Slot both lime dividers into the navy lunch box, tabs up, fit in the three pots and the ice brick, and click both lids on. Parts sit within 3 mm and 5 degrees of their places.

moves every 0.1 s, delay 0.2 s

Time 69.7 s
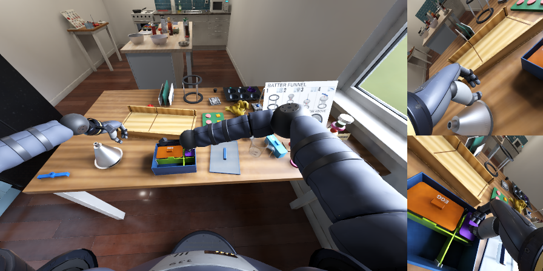C549 R477646353500600500493500600007t515535625i523557625m506556626r490543556l478542551e553566317 L395632357500600500486500401017t515469624i524438625m506437625r490460566l478461559e361566261 E500549

R500502500t500505499i500498499m500498499
R500500500t500499500i500501500m500501500
Rt500498500i500502500m500502500
Rt500497500i500503500m500503500
Rt500496500i500504500m500504500
Rm500505500r500498504l500498504
Rt500497499r500499504l500499503
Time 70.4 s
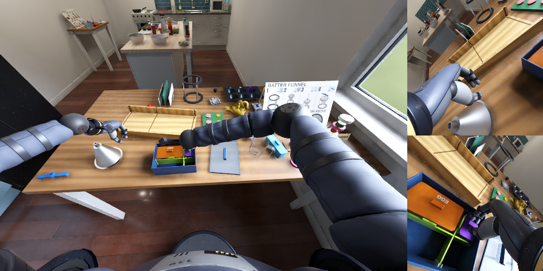C549 R477646352500600500493500600012t515532625i524560625m506559626r490543556l478542551e553566317 L395632357500600500486500401017t515469624i524438625m506437625r490460566l478461559e361566261 E500549

Ri500501500r500498507l501498506
R501499500l500499502
R501492500t501501500m500500499r500500504l501498504
R500484500r500500502
R500476500r500500502
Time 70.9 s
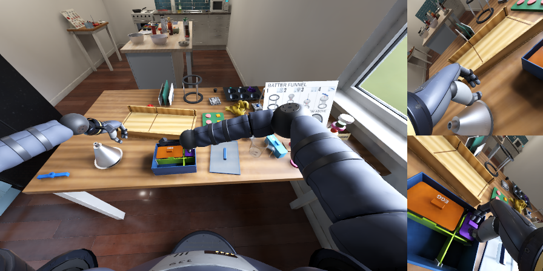C549 R477646352500600500493500600019t515529624i524562625m506563626r490541563l478540556e553566317 L395632357500600500486500401017t515469624i524438625m506437625r490460566l478461559e361566261 E500549

R500471500t500501500r500500502l500500502
R500473500r500500502e502481501
R500479500
R500489500
hold
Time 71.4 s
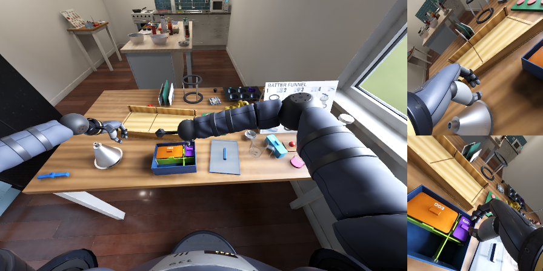C549 R477633352500600500493500600017t515531624i524563625m506563625r490541566l478539559e555559317 L395632357500600500486500401017t515469624i524438625m506437625r490460566l478461559e361566261 E500549

hold
hold
Rt500496501i500507501m500497498
Rt499483503i498521503m499486486
Rt499468501i496533501m499482469
Rt500464498i493534497m500485458
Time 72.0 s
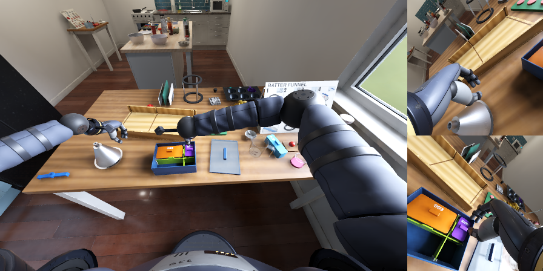C549 R477631352500600500493500600020t515529625i524566626m506561623r490541566l478539559e556557317 L395632357500600500486500401017t515469624i524438625m506437625r490460566l478461559e361566261 E500549

Rt501472496i495523495m501494465
Ri495512497m501500481
R500499499m501500493
Rm500500498
hold
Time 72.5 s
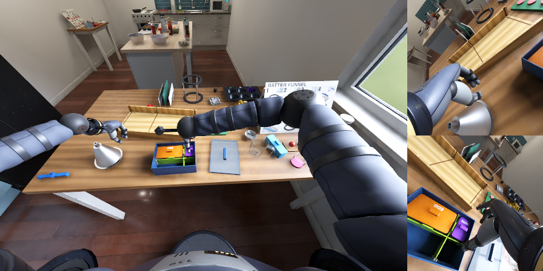C549 R477631352500600500493500600071t515489623i516605624m506544576r490541566l478539559e556557317 L395632357500600500486500401017t515469624i524438625m506437625r490460566l478461559e361566260 E500549

hold
R511497501t500513502i500486502
R523495503t500518502i500482502
R537495504500499500500i500484501
R547497504500498500500t500511500i500488500e544491492
R553498505500498500500t500511500i500488500e548491489 Le500498501
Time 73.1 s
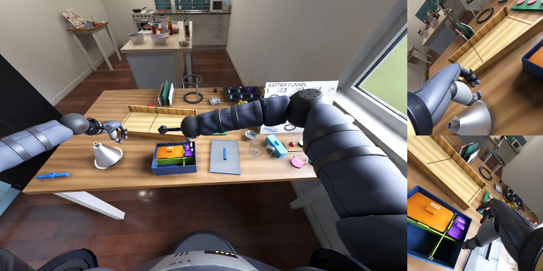C549 R482630353500600500493500600056t515498625i515594625m506543575r490541566l478539559e561556317 L395632357500600500486500401017t515469624i524438625m506437625r490460566l478461559e362566260 E500549

R553499505500497500500t500513500i500488500e549493485
R553499505500497500500t500511500i500495500e547495482
R554501505499497500500t500498500e548496478
R554499506499497500500t500501499i500494499m500500499r500500499e544496476
R554500506500497500500t500501500i500497500r500499500e541496474
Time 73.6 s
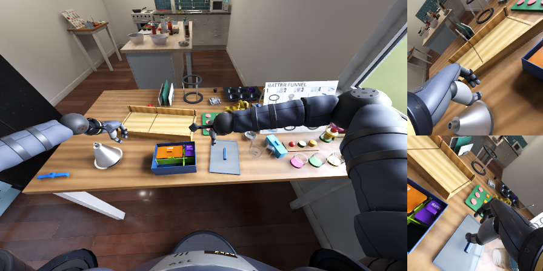C549 R508629355500600500489500599029t515516625i515577625m506543575r490541566l478539559e585552310 L395632357500600500486500401017t515469624i524438625m506437625r490460566l478461559e361566261 E500549

R554500505500497500500t500505500i500496500e540497471
R554499505500496500500t500511499i501491499m500500498r500500498l501501498e536496470
R554500505500496500500t500503500i500498500m500500501r500501500l501500500e532496470
R554500505500497500500t500499500i500502500r500500501
R554500506500497500500r500500501
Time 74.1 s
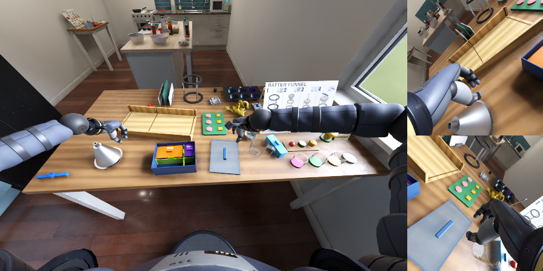C549 R537629358500600500482500598023t515520625i515572625m506543573r490540566l478539559e607550296 L395632357500600500486500401017t515469624i524438625m506437625r490460566l478461559e361566261 E500549

R554501506500497499500
R554500506500497499500t500499500e517497476
R553501505500497500500e516501476
R553502505500497500500e514508478
R553505505
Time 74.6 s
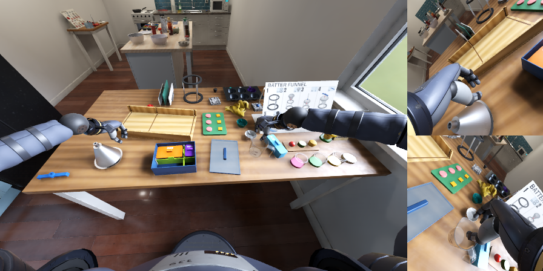C549 R566629361500600500476500597024t515519625i515574625m506543575r490540566l479539559e620550281 L395632357500600500486500401017t515469624i524438625m506437625r490460566l478461559e361566261 E500549

R550509505500498500500
R543513504
R527516503500499499500
R511516501
R502510500
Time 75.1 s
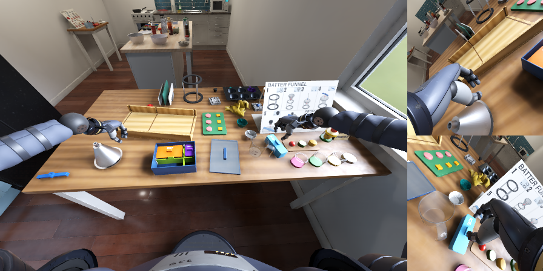C549 R593633364499600500473500596024t515519624i515574625m506543575r490540566l479539559e625554272 L395632357500600500486500401017t515469624i524438625m506437625r490460566l478461559e361566261 E500549

hold
hold
hold
R500500500
R500502500
R500509500
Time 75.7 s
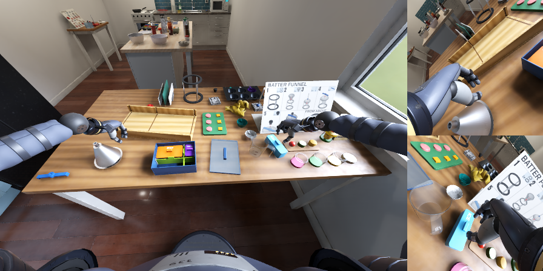C549 R596637364500600500473500596024t515519624i515574625m506543575r490540566l479539559e625555272 L395632357500600500486500401017t515469624i524438625m506437625r490460566l478461559e361566261 E500549

R499516500
R499520500
R500521500e496506507
R500517500e496503507
R500511500
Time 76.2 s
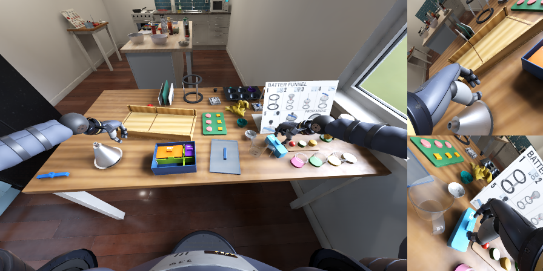C549 R596643364500600500473500596024t515519624i515574625m506543575r490540566l479539559e624557274 L395632357500600500486500401017t515469624i524438625m506437625r490460566l478461559e361566261 E500549

R500505500
R500502500
R500500500500499500500
hold
hold
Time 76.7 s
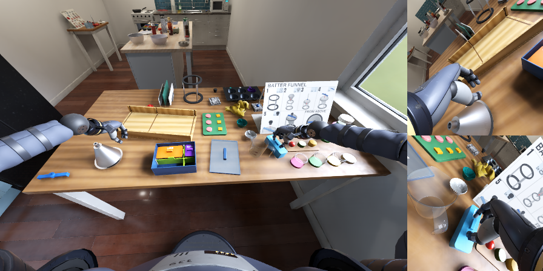C549 R596649364500600500473500596024t515519624i515574625m506543575r490540566l479539559e623559276 L395632357500600500486500401017t515469624i524438625m506437625r490460566l478461559e361566261 E500549

Rt500505500i500497500
Ri500496500
Rt500505500
Rt500505500i500496500
Rt500504500
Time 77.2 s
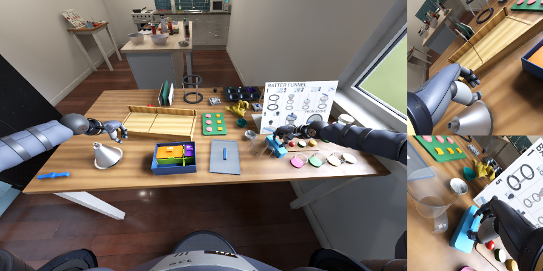C549 R596649364500600500472500596019t515523624i516571625m506543575r490540566l479539559e623559276 L395632357500600500486500401017t515469624i524438625m506437625r490460566l478461559e361566261 E500549

Rt499505500i499496500
Rt499505500i499501500
Rt500503499i500497499
Rt501511497i501489497m500500498r500500498l500501499
R500501500t502517495i503480495m500500497r500500497l500500497
Rt502520494i503479494m500500497
Ri503479494m500500497r500500497l501500497
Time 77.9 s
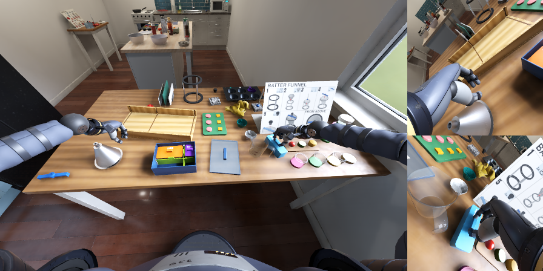C549 R596649364500600500472500596013t515528624i515569625m506543574r490540566l479539559e623559276 L395632357500600500486500401017t515469624i524438625m506437625r490460566l478461559e361566261 E500549

Rt502521493m500500497r500500497
Rm500500497l501501498
Rm500500497r500500497l500500498
R500499500
R500491500m500500497r500501497l500500498
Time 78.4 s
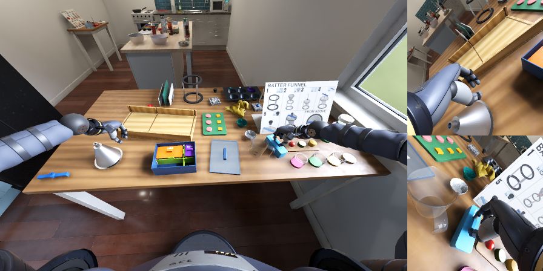C549 R596649364500600500472500596012t515529624i515568625m506543569r490540561l479539555e623559276 L395632357500600500486500401017t515469624i524438625m506437625r490460566l478461559e361566261 E500549

R500480500
R500467501m500500497r500501498l500501498
R500457500
R497449499500498500500m500501498r499501498l500501499e506485487
R494445498500495500500e505483488
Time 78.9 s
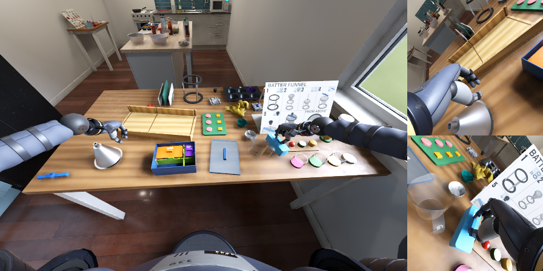C549 R596642364500600500472500596012t515529624i515568625m506543565r490541558l479540552e624557273 L395632357500600500486500401017t515469624i524438625m506437625r490460566l478461559e361566260 E500549

R487445497500492501500
R479448495500491501500m500501499r500502499l500501499
R470455493499490500500
R462462491499489500500
R455471490500488500500e495488508
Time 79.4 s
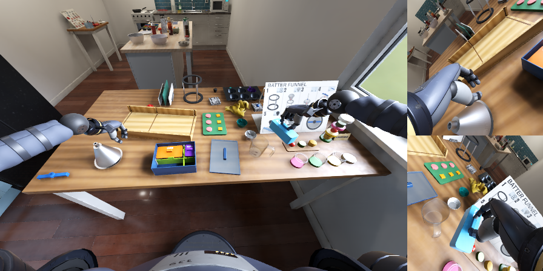C549 R591614363500600500462500593012t515529624i515568625m506544563r490542556l478541551e627550268 L395632357500600500486500401017t515469624i524438625m506437625r490460566l478461559e361566261 E500549

R450480489500487500500e493487511
R447488488500487500500
R446494488500486500500
R445497488500486500500
R445499487499485501500e485494523
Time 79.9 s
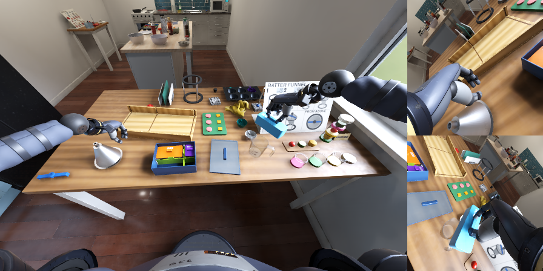C549 R567600358500600500443500582013t515529624i515568625m506545563r490543556l478542550e624544272 L395632357500600500486500401017t515469624i524438625m506437625r490460566l478461559e361566261 E500549

R446499487500485501500e483491523
R446499487500485500500
R446499487500485500500
R446499488500485500500
R446499488500484501500e472497528
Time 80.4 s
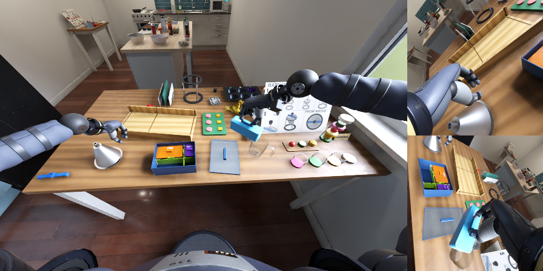C549 R537600351501600500422501563013t515529624i515568625m506545563r490543556l478542550e616540284 L395632357500600500486500401017t515469624i524438625m506437625r490460566l478461559e361566261 E500549

R446499488500484501500e468495528
R446499487500485500500
R446498487500486500500
R446498487500486500500
R446499487500486500500e459501523
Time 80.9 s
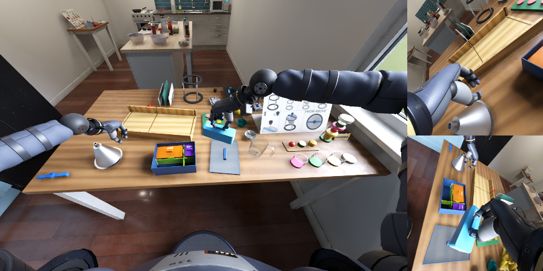C549 R508600344501600499408501538012t515529624i515568625m506545563r490543556l478542550e600538299 L395632357500600500486500401017t515469624i524438625m506437625r490460566l478461559e361566260 E500549

R446500488500487501500e456501521
R446502488500487501500e454504519
R447506487500488501500e455507516
R448511488500489500500
R452520489500490500500
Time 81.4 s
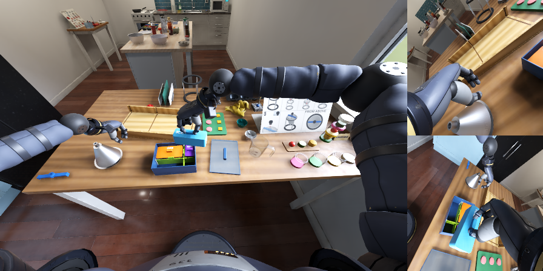C549 R479600338501600499401501514012t515529624i515568625m506545563r490543556l478542550e577540312 L395632357500600500486500401017t515469624i524438625m506437625r490460566l478461559e361566261 E500549

R458529490501491501500
R470537492501493501500e470524505
R481540495500495500500e479524502
R492534498500497500500e488521501 Le500499500
R498523500e496515501
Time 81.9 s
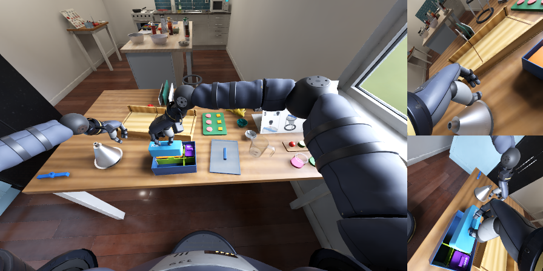C549 R455613332501600499400501496012t515529624i515568625m506545563r490543556l478542550e555550317 L395632357500600500486500401017t515469624i524438625m506437625r490460566l478461559e362566260 E500549

R501510500e500505500
R501504499
hold
hold
R502508499500500501500
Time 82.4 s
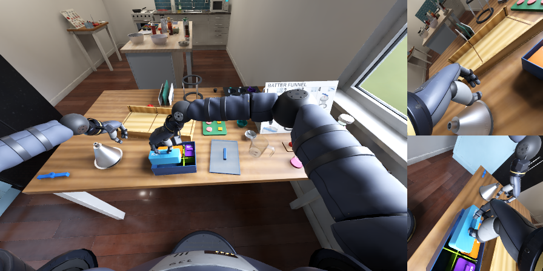C549 R453624332501600499400501493012t515529624i515568625m506545563r490543556l478542550e551557317 L395632357500600500486500401017t515469624i524438625m506437625r490460566l478461559e361566261 E500549

R504517498499499502500
R504524498499499502500
R502526500
R500528500e495515499
R499528499
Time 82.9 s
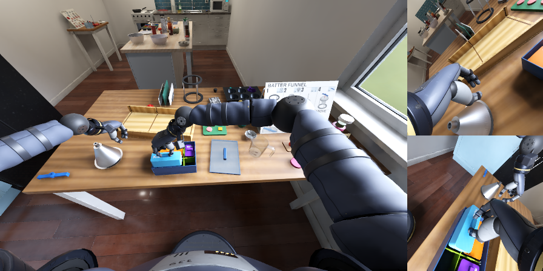C549 R454631331499600498400499492012t515529624i515568625m506545563r490543556l478542550e552562317 L395632357500600500486500401017t515469624i524438625m506437625r490460566l478461559e361566261 E500549

R499525499
R501521500
R501515500
R501510500
R500504500
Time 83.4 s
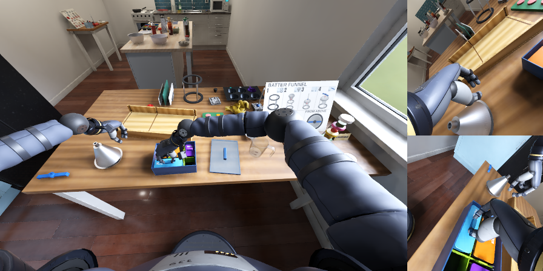C549 R454645331499600498400499492012t515529624i515568625m506545563r490543556l478542550e550571316 L395632357500600500486500401017t515469624i524438625m506437625r490460566l478461559e361566261 E500549

hold
hold
hold
Rt501510497i502489497
R500499500t499500500i500499500
Rt500498500i500501500
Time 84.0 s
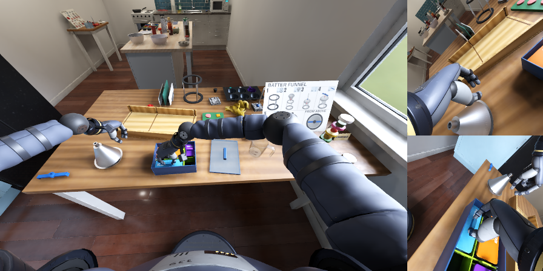C549 R454647331499600498400499492013t515528624i515568625m506545563r490543556l478542550e550572316 L395632357500600500486500401017t515469624i524438625m506437625r490460566l478461559e361566261 E500549

Rt500498500i500503500
Rt500498500i500503500
hold
Rt500497500i499500500m500500501r500499501l500500501
Ri500499500m500499505r500498504l500499503
R500498500t500504500i500496500m500499512r500497510l501497509 L502500500
R501491500i500495500 L510500501
R502483500i500495500 L521500502
R508476500500502500500t500504500i500500499m500500502e510480503 L533500503
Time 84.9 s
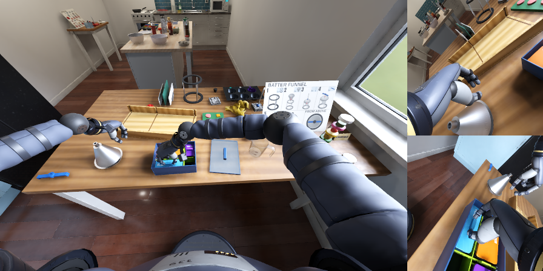C549 R454647331499600498400499492018t515524624i515571625m506544568r490541560l478540554e550572316 L395632357500600500486500401017t515469624i524438625m506437625r490460566l478461559e361566261 E500549

R517475500500504500500t500504499i501495499e518475503 L543500504
R531480501500510500500t501511497i502488497m500500497r500500498l500501498e531470501 L549500505
R544487501500517500500t500501500i500497500m500500499r500500501l500501500 L551500506
R552492500500523500500i499499501m500500501r500500501l500500501 L551499506
R553495499499526499500t500501500i499500500m500500501r500500501l500500501e546481490 L551500505
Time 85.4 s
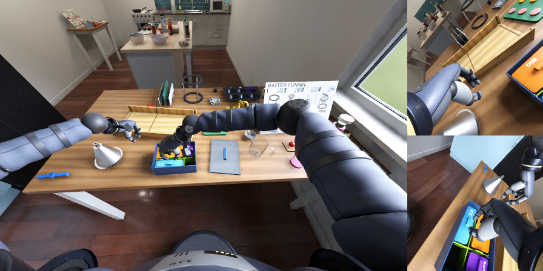C549 R461637332499600499400499500006t515533623i516563624m506543574r490540565l479539559e558562317 L414633359500600500485500401017t515469624i524438625m506437625r490460566l478461559e365569269 E500549

R551496499499529499500t500498501i500501501m500500501e550499486 L550500505
R550498500500531500500t500504499i500496499 L550500505
R550498501500531500500t501511497i502489497m500500497r500500497l501500498 L551500505e526507530
R551498501500531500500t500498501i500501501m500500501r500500501l501500500 L550500505
R551498501500530499500m500500501r500500501 L550499506
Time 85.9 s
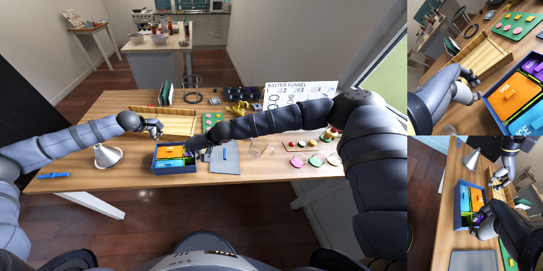C549 R488634332499600500412499547004t515533624i516562625m506543574r490540566l478539559e584555311 L441633362500600500486500401017t515469624i524438625m506437625r490460566l478461559e376575285 E500549

R550498501500528499500e535506476 L550500506
R547499501500523499500e529502477 L550500505
R542499501500518499500e527502477 L549500505
R532499501500512499500e520499482 L546500505
R522500500500507499500 L541500504
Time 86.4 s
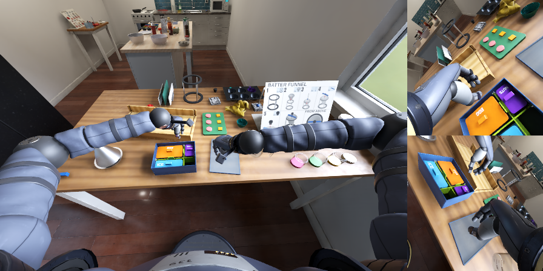C549 R515632332499600500446499584006t515532625i516562626m506544575r490540566l479539559e605559298 L468632365500600500486500401017t515469624i524438625m506437625r490460566l478461559e393579300 E500549

R510500500 L530500503e526500512
R502500500500501500500 L520499503
L509500501
L503500500
hold
